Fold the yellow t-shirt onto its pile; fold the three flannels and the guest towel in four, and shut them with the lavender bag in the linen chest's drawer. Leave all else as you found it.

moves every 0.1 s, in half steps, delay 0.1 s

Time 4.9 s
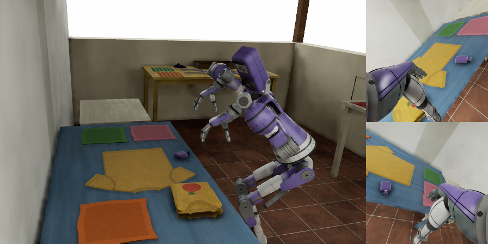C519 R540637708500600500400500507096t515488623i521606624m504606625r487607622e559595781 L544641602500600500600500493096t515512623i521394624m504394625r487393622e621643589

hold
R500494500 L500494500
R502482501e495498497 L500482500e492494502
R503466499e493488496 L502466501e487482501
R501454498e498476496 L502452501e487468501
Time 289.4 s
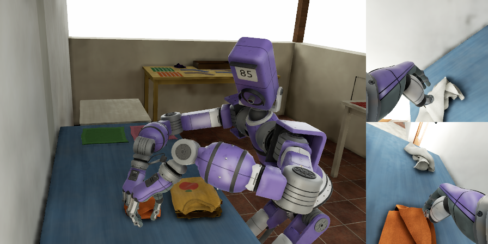C519 R463677521503600509462510408000t514547621i521555625m504554623r487552622e493626610 L478639447500600500597500525024t515473624i521434625m504434625r487433622e572602427

Ri500497501m500498502
Rt500503501i500495500m500496500
R500500500t501506498i500496498m500498499r500503499
Rt501513495i499492497m500496498
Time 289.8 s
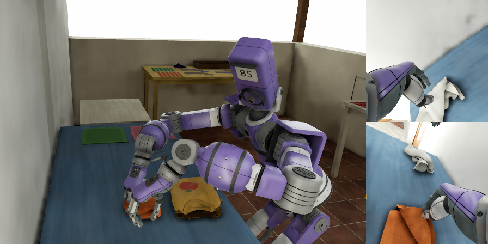C519 R463676521503600509461509408000t515542625i521554626m504552626r487547622e493626611 L478639447500600500597500525024t515473624i521434625m504434625r487433622e572602427

Rt501508497i499494498m500498499r500503500
Rt501504499i499496499m500499500
Rt501500499i500499499m500502500r500503501
R501500503497500501500t501492501i500507500m500509501r500510501
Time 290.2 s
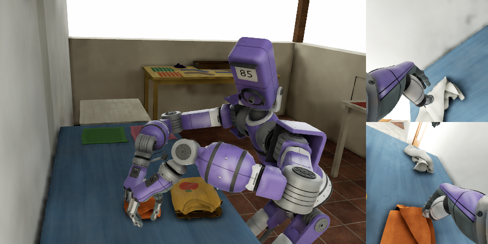C519 R463676521503600509461509408000t514544624i521553626m504551625r487551622e493626611 L478639447500600500597500525024t515473624i521434625m504434625r487433622e572602427

R502502504t501484500i500515501m500516501r500514500
R501504506496502502500t500483500i500514500m500515500r501510499
R501504506494502501500r500509499
R504506505494502501500
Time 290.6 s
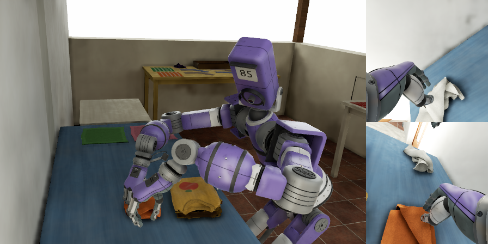C519 R464676522502600506460507408023t515529624i521567626m504567625r488564621e494627613 L478639447500600500597500525024t515473624i521434625m504434625r487433622e572602427

R504508505494502501500t500498500
R502510504493502503500
R501512506493502503500
R502518504494502501500
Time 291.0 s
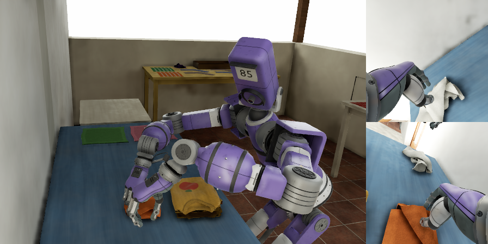C519 R464678523501600502459502409028t515525624i521568626m504569625r487568621e495629616 L478639447500600500597500525024t515473624i521434625m504434625r487433622e572602427

R502520501496502502500
R502522501496502502500
R501520503496502502500
R501516503496500502500
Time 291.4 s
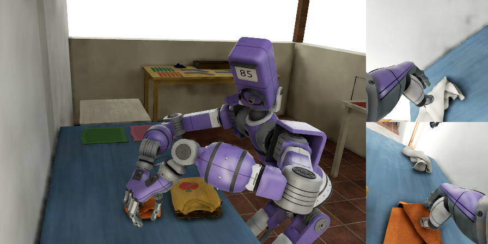C519 R464682523499600498458498409028t515525624i521568626m504569625r487568621e496632618 L478639447500600500597500525024t515473624i521434625m504434625r487433622e572602427

R500510500
hold
hold
R500502500m501499500
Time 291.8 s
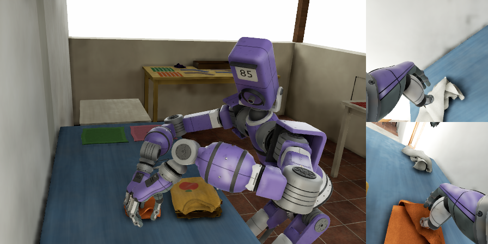C519 R464684523498600497458497409028t515525624i521568626m504568625r487568621e497633618 L478639447500600500597500525024t515473624i521434625m504434625r487433622e572602427

hold
hold
R500504500
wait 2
R500504500m500500501
Rt500501501
hold
R500504500m499500500
hold
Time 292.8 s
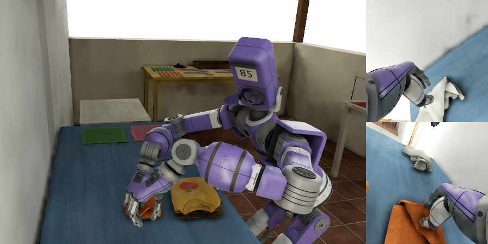C519 R464684523498600497458497409028t515525625i521568626m504568626r487568621e497633618 L478639447500600500597500525024t515473624i521434625m504434625r487433622e572602427

Rt500502500i500498500m499499500r500499500
Rt500503499m500498500
Rt500504499
Rt501508498i500497499m501498499r500494500
Rt501514496i500494498m500496498r500494500
Rt502519495i499491497m500495498
R500504500t502517495i499491498
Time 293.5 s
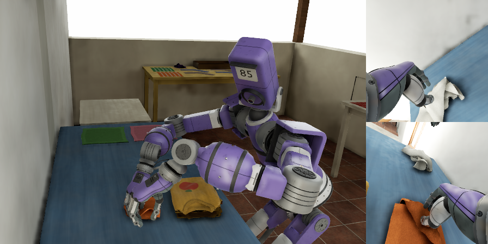C519 R464684523498600497458497409015t515534623i521563624m504565625r487563621e497633618 L478639447500600500597500525024t515473624i521434625m504434625r487433622e572602427

R500504500t502514495i500492498m500495499r500499500
R500504500t501510496i500493498r500498500
Rt501506498i500495499m500496499r500497500
R500504500t500499501i500498500m500498500
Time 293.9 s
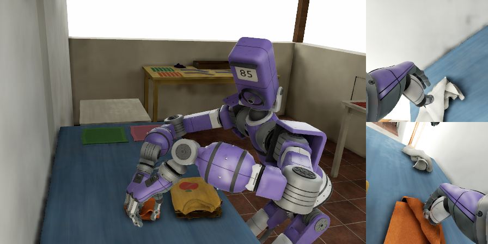C519 R464685523498600497458497409000t516547619i521557623m504561624r487560621e497633618 L478639447500600500597500525024t515473624i521434625m504434625r487433622e572602427

Rt500496502i500500501m500499500r500498500
Rt499494503i500501501m500500501r500498500
R500504500t499493503i500502501
Rt499493503i500503501r500498500
Rt499493503
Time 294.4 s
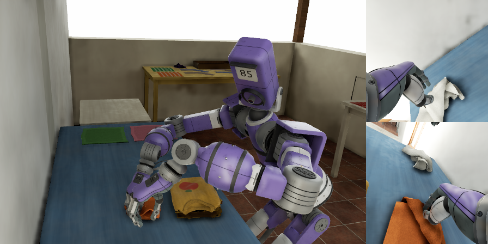C519 R464685523498600497458496409001t516542622i521557624m504560624r487557621e497634618 L478639447500600500597500525024t515473624i521434625m504434625r487433622e572602427

hold
R499506502t499494502
Rt499493502m500500501r500502500
Rt499492502r500503500
Rt499494502r500502500
R501504503t499496501r500498500
Rt500505498i500497499m500498499
Rt501513495i500492497m500496498
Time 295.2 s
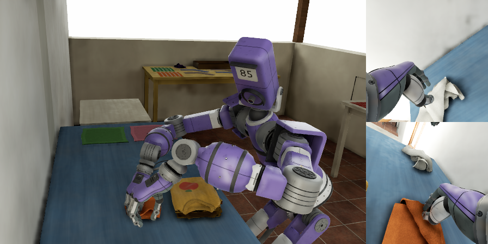C519 R464685523498600497458496409003t516541622i521558624m504560625r487558621e497634618 L478639447500600500597500525024t515473624i521434625m504434625r487433622e572602427

Rt501516494i500490497m501495498
Rt501512495i500493497
R500504500i499492497m500496499r500499500
Rt502510496r500498500
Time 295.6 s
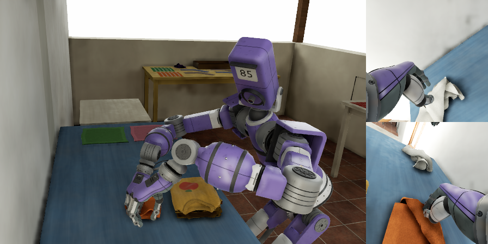C519 R464685523498600497458497409000t515548620i521556624m504556623r487556621e497634618 L478639447500600500597500525024t515473624i521434625m504434625r487433622e572602427

Rm500497499
R500504500i500491497
hold
R500506500m500497499r500499500
Rt502510495
R500504500i499490496
Rt502511495
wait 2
R502496504500502500500
R503488507
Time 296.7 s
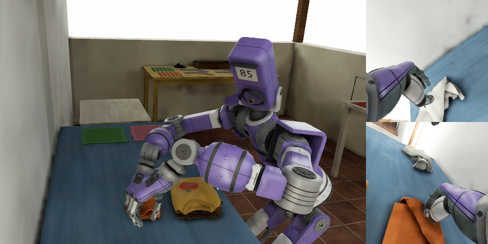C519 R464685523498600497458497409000t515549620i521556624m504555623r487554621e497634618 L478639447500600500597500525024t515473624i521434625m504434625r487433622e572602427

R503480509497500501500
R505474511
R507472512497500501500r500499500
R508472510497502501500
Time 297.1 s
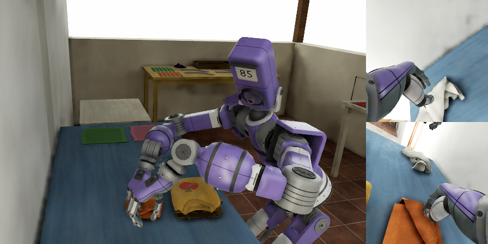C519 R465681525498600496458495410000t515549620i521556624m504554623r487554621e498632621 L478639447500600500597500525024t515473624i521434625m504434625r487433622e572602427

R505478511497502501500
R503486507t500494504i500499501m500499502r500496500
Rr500498500
Ri500497500m500498501
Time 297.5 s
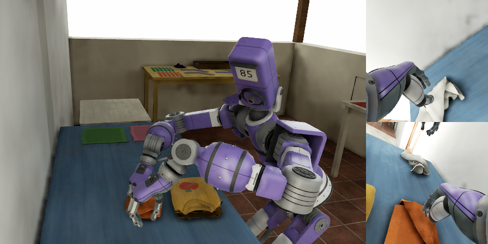C519 R466677527497600494457493410000t515546622i521557625m504554625r487551621e498631624 L478639447500600500597500525024t515473624i521434625m504434625r487433622e572602427

R500500500i500495500m500497500
R497500493501502498500i500495500
R494500484503504499500t501504499i499498499m500499500
R491504474506506499500t501512496i499494497m500497498
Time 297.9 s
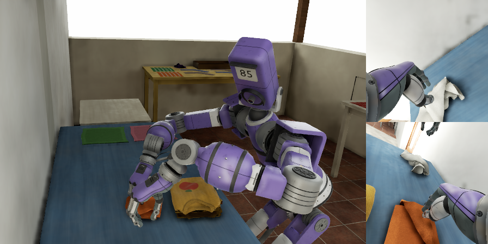C519 R466677526498600494456494410000t515542625i522553626m504551625r487551621e497631622 L478639447500600500597500525024t515473624i521434625m504434625r487433622e572602427

R489506469507508497500t501505499i499498499m500499500
R491510470507508497500t501504499m500499500
R494512477506508499500
R498520489
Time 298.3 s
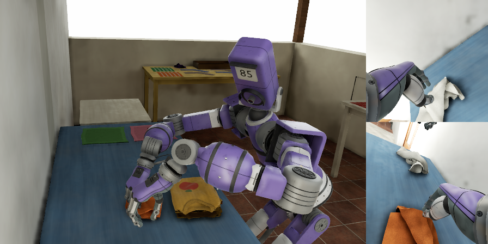C519 R464678520500600499451499413000t515544624i521554626m504552626r487551621e495631614 L478639447500600500597500525024t515473624i521434625m504434625r487433622e572602427

R502524501501502498500
R508524510
R511516517500500500500
R514508522t501509497i500494498m500497499r500496500
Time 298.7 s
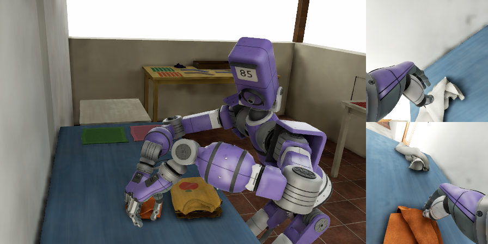C519 R465683521501600500450500414000t515544624i521554626m504552626r487551621e496634615 L478639447500600500597500525024t515473624i521434625m504434625r487433622e572602427

R517502525500498500500t502517493i499490496m501495497
R520500528t503522490i499487494m501493496
R521500530500496500500i499487494
R521500530500496500500
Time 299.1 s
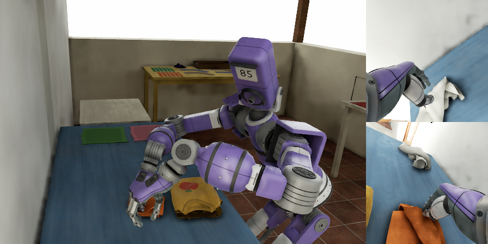C519 R468683525500600500451500413000t514547623i521554626m504551625r487547621e497634619 L478639447500600500597500525024t515473624i521434625m504434625r487433622e572602427

R521500530500494500500
R519500532500494500500
R519500532500494500500
R521500530500492500500e511488534
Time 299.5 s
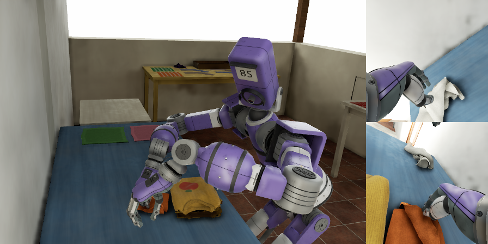C519 R473683533500600500454500411000t514548623i522554625m504551625r487547621e501633628 L478639447500600500597500525024t515473624i521434625m504434625r487433622e572602427

R523500530501490498500
R524500533501490498500
R524500533500488500500
R522500532500488500500
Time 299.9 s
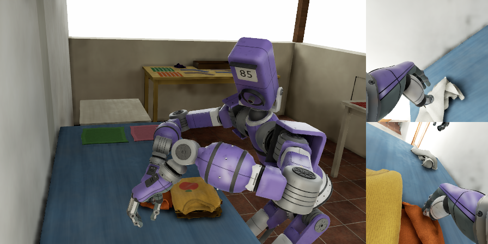C519 R478683539500600500461500408000t515548623i522554625m504551625r487547621e504631635 L478639447500600500597500525024t515473624i521434625m504434625r487433622e572602427

R519500529500488500500
R514500526501488498500
R506500523501490498500
R501496520500492500500
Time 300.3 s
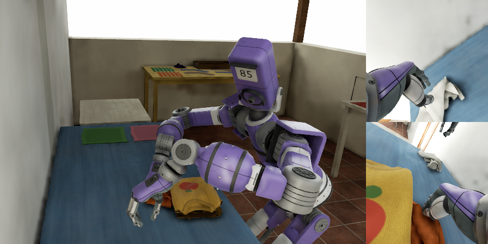C519 R481683545500600500469500405000t515548623i522554626m504551625r487547621e507629641 L478639447500600500597500525024t515473624i521434625m504434625r487433622e572602427

R498490518500494500500
R496482517500494500500
R496476514500494500500
R497470512500494500500
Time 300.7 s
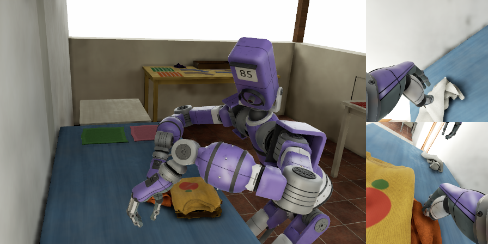C519 R481680549499600500474500404000t515548623i522554626m504550625r487547621e508627643 L478639447500600500597500525024t515473624i521434625m504434625r487433622e572602427

R497466512
R496462509500496500500
R497462508
R498470506501498498500r500504500
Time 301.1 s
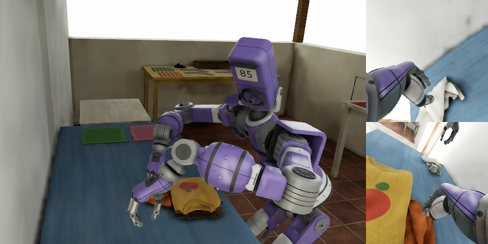C519 R480674551499600500476500403000t515548623i522554626m504550625r487547621e509624645 L478639447500600500597500525024t515473624i521434625m504434625r487433622e572602427

R499476504
R499486502t503517492
R499494502t501508496i499493497m500497499
Rt500499499i500498499m499500500
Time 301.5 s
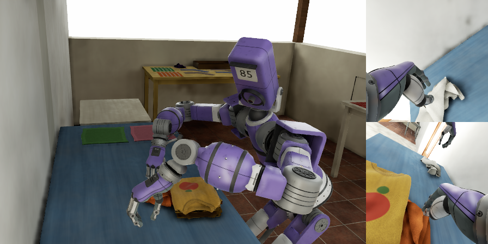C519 R480669552500600500477500403000t515548623i522554626m504550625r487550621e509622645 L478639447500600500597500525024t515473624i521434625m504434625r487433622e572602427

Rt500498499
Ri500498500m499500500
R499500502500504500500t500497500i500501500m500503500r500503501
R495500504500508500500t500489501i501507501m500510501r500510501
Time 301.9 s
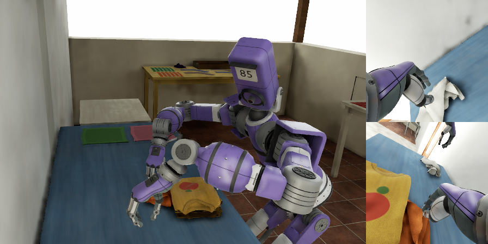C519 R480669552500600500477500403000t515545622i522554626m503550625r487551621e509622645 L478639447500600500597500525024t515473624i521434625m504434625r487433622e572602427

R491500506500514500500t500482502i501514501m500512501r500515500
R490500508500518500500t500483501i499513500m500514500r501510499e504490508
R488500511499524502500r500509500
R487500513499526502500r500505500
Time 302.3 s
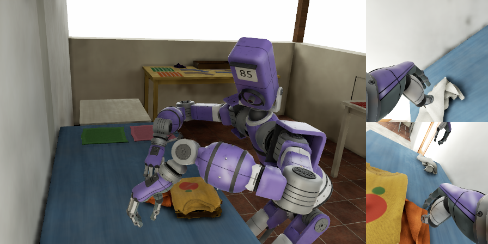C519 R478669553500600500466500406023t514528624i522567626m503565625r488564621e510621647 L478639447500600500597500525024t515473624i521434625m504434625r487433622e572602427

R487502513500528500500
R487500513500528500500t501500500i500499499m501500500
R488500511500528500500i500499500
R488500511500528500500t500501501
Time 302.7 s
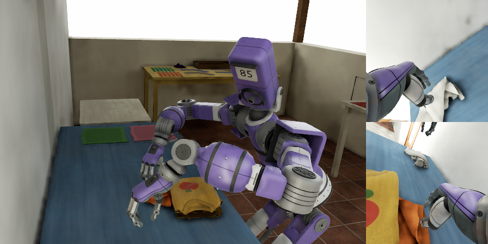C519 R475669556500600500448500415028t515525624i521568625m504568625r487568621e511621648 L478639447500600500597500525024t515473624i521434625m504434625r487433622e572602427

R487500513500528500500
R487500513500528500500
R488500511500528500500
R488500511500528500500
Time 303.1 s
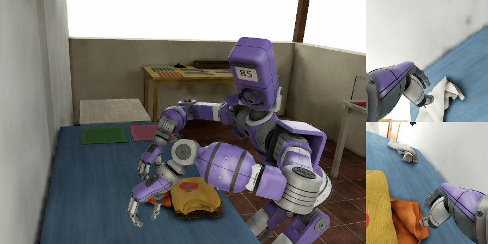C519 R473669558500600500433500426027t515526625i521568626m504568625r487569621e512622649 L478639447500600500597500525024t515473624i521434625m504434625r487433622e572602427

R489500512500528500500
R489500512500528500500
R491500511500526500500
R491502511500528500500
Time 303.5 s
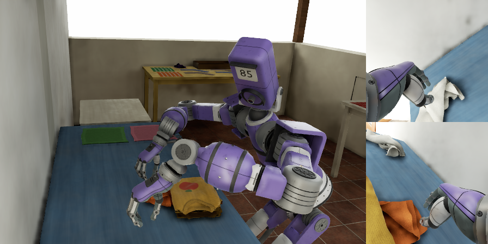C519 R471669561500600499419500441027t515526625i521568626m504568625r487569621e512622648 L478639447500600500597500525024t515473624i521434625m504434625r487433622e572602427

R491502511500528500500
R491500511500528500500
R489500512502528501500e493500493
R489504512502530501500e491498489
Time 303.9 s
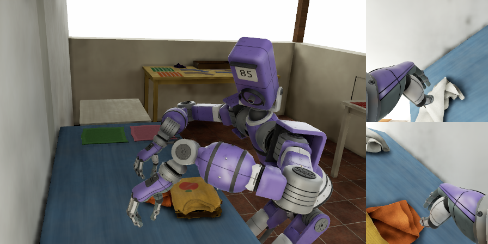C519 R468669564500600499408500461027t515526625i521568626m504568625r487569621e510623647 L478639447500600500597500525024t515473624i521434625m504434625r487433622e572602427

R489510512501532498500
R489520512499534497500
R491530511501532498500
R493536510501526498500
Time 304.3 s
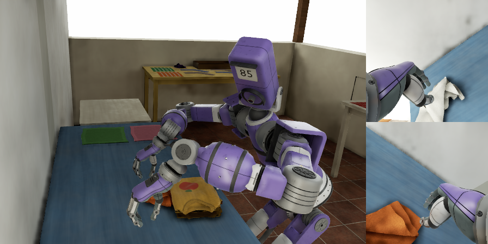C519 R466671566501600499402501481027t515526625i521568626m504568625r487569621e509624645 L478639447500600500597500525024t515473624i521434625m504434625r487433622e572602427

R496542507501516498500
R498546503501508498500
R500544500
R500540500
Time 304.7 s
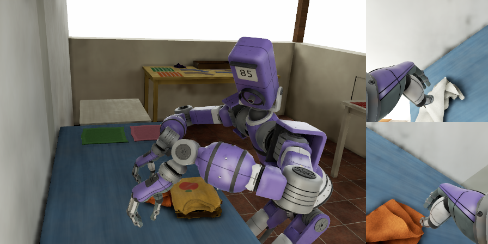C519 R465680567502600500400502495027t515526625i521568626m504568625r487569621e508629643 L478639447500600500597500525024t515473624i521434625m504434625r487433622e572602427

R500528500
hold
hold
hold
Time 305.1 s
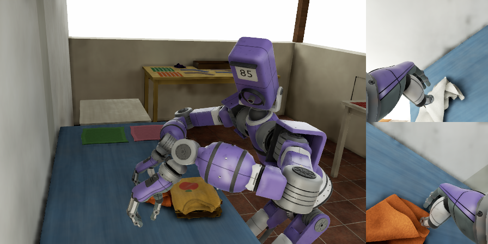C519 R465685567502600500400502495027t515526625i521568626m504568625r487569621e509631642 L478639447500600500597500525024t515473624i521434625m504434625r487433622e572602427

R500500500
R500504500
R500508500
R500508500
R500508500
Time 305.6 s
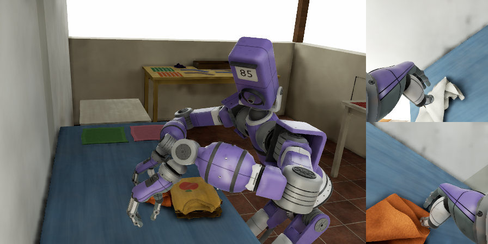C519 R465686567502600500400502495027t515526625i521568626m504568625r487569621e509632642 L478639447500600500597500525024t515473624i521434625m504434625r487433622e572602427

R500508500
R500508500
R500508500t501500499
hold
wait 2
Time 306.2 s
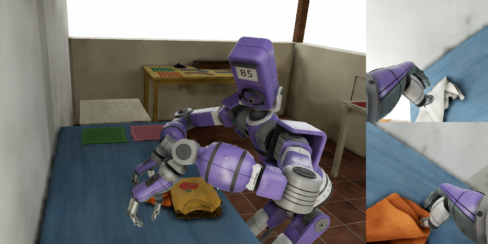C519 R465687567502600500400502495027t514526624i521568626m504568625r487569621e509632642 L478639447500600500597500525024t515473624i521434625m504434625r487433622e572602427

R502506501
Rt501502501i500498500m500498500r500498500
Rt501502500i500496499m500499500r500493500
Rt501498501i500498500r500496500
Rt501502500i500498500
R502508501t502509498i499495499m500498499r500497500
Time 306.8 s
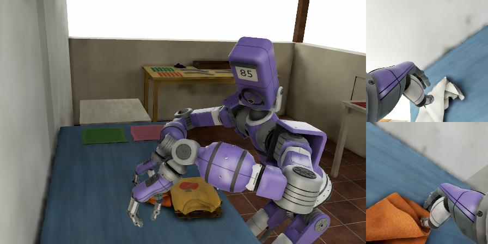C519 R465687567502600500400502495024t514526624i521565625m504566625r487564622e509632642 L478639447500600500597500525024t515473624i521434625m504434625r487433622e572602427

Rt501502500i500499500m500498500r500501500
Rt501505499i500497499r500497500
R499506502t502513497i500493498m500497499r500497500
Rt503522493i499487496m500494498
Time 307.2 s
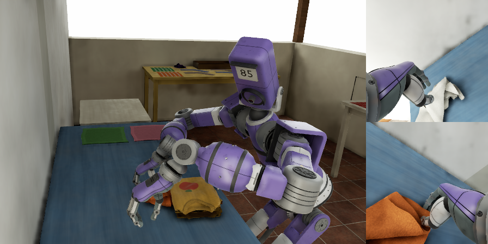C519 R466687567502600500400502495019t514529623i521563625m504565625r487563622e509632642 L478639447500600500597500525024t515473624i521434625m504434625r487433622e572602427

Rt503521493m500494498
R500506500t502516494i500490497m500494499r500498500
R502506501t501512496i500491497r500497500
R502508501t501509497i500492498r500497500
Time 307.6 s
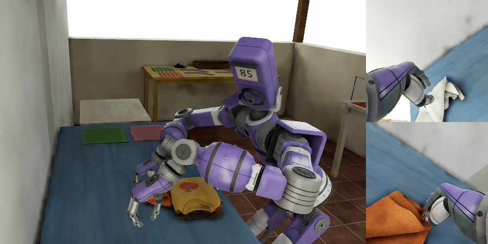C519 R466688567502600500400502495003t516540621i521557624m504560624r487559622e509633642 L478639447500600500597500525024t515473624i521434625m504434625r487433622e572602427

Rt500505499i499494499m500498500r500497500
Rt500502500i500495499m500499500
R502508501500500500500t500500501i500497500r500498500
Rt500499501m500499500
R504508501t499498501i500499500m500500501r500501500
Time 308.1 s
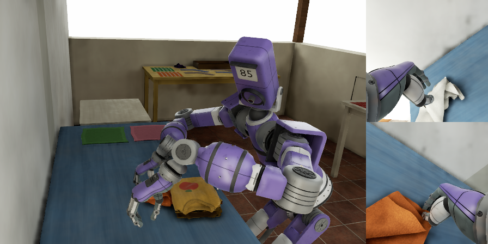C519 R465687567501600499400501495004t516539622i521557625m504559625r487555622e510633642 L478639447500600500597500525024t515473624i521434625m504434625r487433622e572602427

Rt499496502i500501500r500504500
R506510502t499494502i500503500m500501500r500506500
Rt499495502i500499500m500499500r500501500
Rt500501500i500495499m500497499r500495500
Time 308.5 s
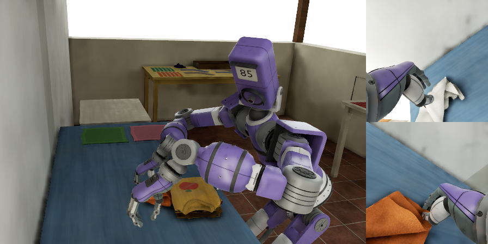C519 R466687567501600499400501495005t516540623i521559625m504560625r487559622e510633642 L478639447500600500597500525024t515473624i521434625m504434625r487433622e572602427

R504508501t501507498i499492498m500495499
Rt501510497i499490497m500495498
Rt501514495i499488496m500494498r500498500
R503508502t502516493i499487495m500494497
R506510502t502518492i499485494m501493497r500498500
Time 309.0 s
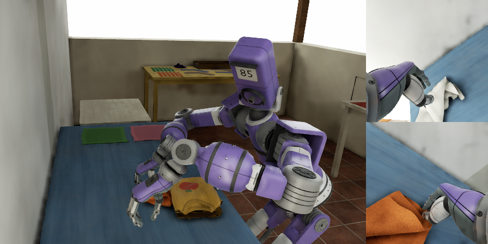C519 R466687567501600499400501495001t516541623i521557625m504558625r487553622e510633642 L478639447500600500597500525024t515473624i521434625m504434625r487433622e572602427

Rt502519492m501493497
R504508501
R506508502i500484494m500492497
Rt502519492
hold
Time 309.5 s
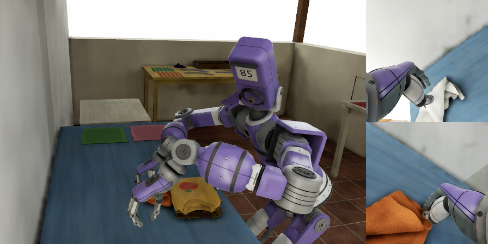C519 R466687567501600499400501495000t516542623i522557626m504557625r487551622e510633643 L478639447500600500597500525024t515473624i521434625m504434625r487433622e572602427

Rr500499500
Rt501520491i497484494m501492497
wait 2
Ri498483493r500499500
R502506501
R499498502
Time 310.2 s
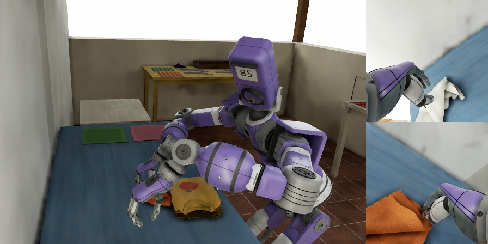C519 R467687567501600499400501495000t515542623i520557626m504556625r487550622e510633643 L478639447500600500597500525024t515473624i521434625m504434625r487433622e572602427

R494486501
R487476501502500501500
R480470501
R476466501
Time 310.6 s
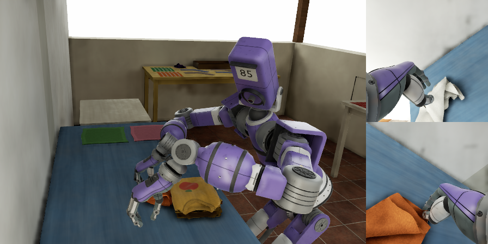C519 R464683568501600500400501495000t515542623i520557626m504555625r487550622e509631642 L478639447500600500597500525024t515473624i521434625m504434625r487433622e572602427

R473464501502498501500
R472466503500496500500
R471468504500494500500
R470470506499494502500
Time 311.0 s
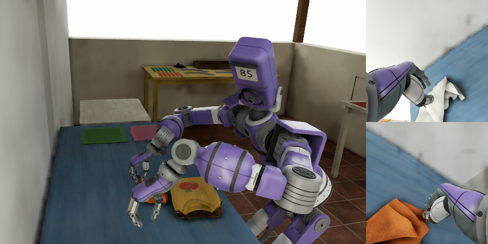C519 R458676568501600500400501493000t515542623i520557626m504555625r487550622e508628642 L478639447500600500597500525024t515473624i521434625m504434625r487433622e572602427

R473474504499494502500
R481482504500494500500
R487488501
R493494500500498500500
